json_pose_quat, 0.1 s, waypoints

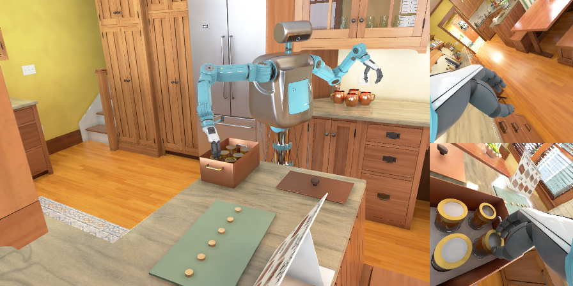R 156 -703 126, -1 0 -100, 89 -45 0, 31, tips 13 22 123, 24 72 125, 6 66 124. L 325 477 321, 0 0 -100, -99 -15 0, 44, tips 15 -18 124, 24 -76 125, 6 -76 126. Base. Camera 1279 -1594 735, -73 58 -36, 64 77 -5
{"right": {"position": [0.156, -0.703, 0.126], "rotation": [0.001, -0.851, -0.525, 0.003], "gripper": 0.031, "thumb": [0.013, 0.022, 0.123], "index": [0.024, 0.072, 0.125], "middle": [0.006, 0.066, 0.124]}, "left": {"position": [0.325, 0.477, 0.321], "rotation": [0.001, 0.757, -0.653, 0.001], "gripper": 0.044, "thumb": [0.015, -0.018, 0.124], "index": [0.024, -0.076, 0.125], "middle": [0.006, -0.076, 0.126]}, "base": [0.000, 0.000, 0.000]}

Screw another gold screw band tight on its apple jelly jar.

{"right": {"position": [0.155, -0.704, 0.117], "rotation": [-0.002, -0.887, -0.462, 0.003], "gripper": 0.017, "thumb": [0.016, 0.026, 0.124], "index": [0.023, 0.069, 0.125], "middle": [0.006, 0.068, 0.125]}, "left": {"position": [0.326, 0.474, 0.323], "rotation": [0.000, 0.756, -0.654, 0.000], "thumb": [0.015, -0.017, 0.124]}, "base": [0.001, 0.001, 0.000]}
